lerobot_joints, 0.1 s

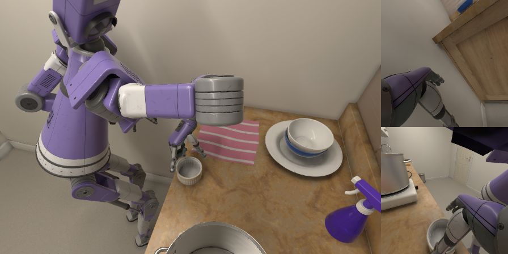R joints -33 127 32 137 -68 93 78, 214 -321 988, -1 -50 -87, -100 0 1, 71, tips 15 -12 123, 16 106 124, 6 43 78, -10 40 67. L joints -38 9 -8 134 -4 -23 1, 198 134 768, 22 -4 -98, -95 20 -22, 96, tips 15 12 123, 21 -106 124, 4 -106 125, -13 -107 122. Torso joints 458. Camera 26 -707 1591, 32 62 -72, 87 -49 -3
{"right_j1.pos": -33.3, "right_j2.pos": 126.7, "right_j3.pos": 32.1, "right_j4.pos": 137.0, "right_j5.pos": -68.1, "right_j6.pos": 93.0, "right_j7.pos": 77.7, "right_grip.pos": 74, "right_thumb_x.pos": 14.6, "right_thumb_y.pos": -11.8, "right_thumb_z.pos": 123.1, "right_index_x.pos": 15.8, "right_index_y.pos": 105.8, "right_index_z.pos": 123.7, "right_middle_x.pos": 5.5, "right_middle_y.pos": 43.5, "right_middle_z.pos": 78.4, "right_ring_x.pos": -9.7, "right_ring_y.pos": 40.2, "right_ring_z.pos": 67.5, "left_j1.pos": -38.1, "left_j2.pos": 9.1, "left_j3.pos": -7.9, "left_j4.pos": 134.1, "left_j5.pos": -4.0, "left_j6.pos": -23.0, "left_j7.pos": 1.5, "left_grip.pos": 100, "left_thumb_x.pos": 15.3, "left_thumb_y.pos": 12.0, "left_thumb_z.pos": 123.1, "left_index_x.pos": 21.1, "left_index_y.pos": -105.9, "left_index_z.pos": 124.2, "left_middle_x.pos": 4.1, "left_middle_y.pos": -106.3, "left_middle_z.pos": 125.3, "left_ring_x.pos": -12.6, "left_ring_y.pos": -106.7, "left_ring_z.pos": 121.6, "t1.pos": 457.5}

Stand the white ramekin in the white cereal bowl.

{"right_j1.pos": -33.4, "right_j2.pos": 126.8, "right_j3.pos": 32.1, "right_j4.pos": 136.8, "right_j5.pos": -68.3, "right_j6.pos": 93.0, "right_j7.pos": 77.6, "right_grip.pos": 74, "right_thumb_x.pos": 14.6, "right_thumb_y.pos": -11.9, "right_thumb_z.pos": 123.1, "right_index_x.pos": 15.8, "right_index_y.pos": 105.6, "right_index_z.pos": 124.2, "right_middle_x.pos": 6.3, "right_middle_y.pos": 43.9, "right_middle_z.pos": 74.8, "right_ring_x.pos": -9.5, "right_ring_y.pos": 40.2, "right_ring_z.pos": 66.5, "left_j1.pos": -38.1, "left_j2.pos": 9.1, "left_j3.pos": -7.9, "left_j4.pos": 134.1, "left_j5.pos": -4.0, "left_j6.pos": -23.0, "left_j7.pos": 1.5, "left_grip.pos": 100, "left_thumb_x.pos": 15.3, "left_thumb_y.pos": 12.0, "left_thumb_z.pos": 123.1, "left_index_x.pos": 21.1, "left_index_y.pos": -105.9, "left_index_z.pos": 124.2, "left_middle_x.pos": 4.1, "left_middle_y.pos": -106.3, "left_middle_z.pos": 125.3, "left_ring_x.pos": -12.6, "left_ring_y.pos": -106.7, "left_ring_z.pos": 121.6, "t1.pos": 457.5}
